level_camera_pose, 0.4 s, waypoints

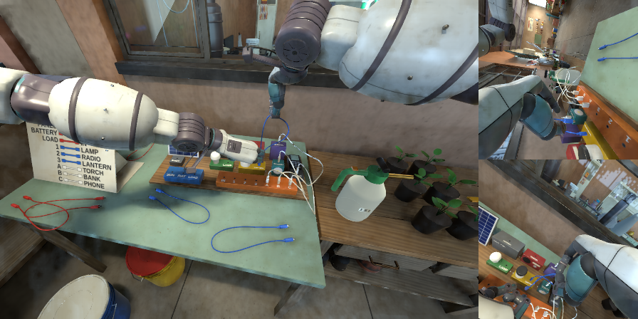R 109 256 504, 0 100 0, 14 0 99, 0, tips 24 48 134, 28 64 136, 9 55 80. L 46 405 476, 35 69 63, -92 13 37, 11, tips 21 -36 153, 23 -81 155, 9 -54 93. Base. Camera 585, 0 66 75, 100 0 0
R527564376500600500514500599000t500500500i500500500m500500500 L512601369535569563408513537011t500500500i500500500m500500500 B500500500

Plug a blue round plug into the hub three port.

Rt501505498i501496498 Lm499499500
